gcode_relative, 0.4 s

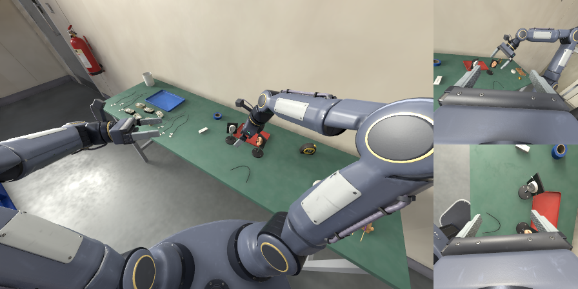R 467 -215 203, 30 22 -93, 79 -61 11, 110. L 440 111 338, 5 -100 -7, -93 -7 35, 110. Camera 48 -15 674, 63 -13 -77, -20 -98 0

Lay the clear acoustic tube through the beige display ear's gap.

T1 G91 G1 X33.5 Y-16.6 Z-30.6 A0.0 B0.0 C0.0 S63.5
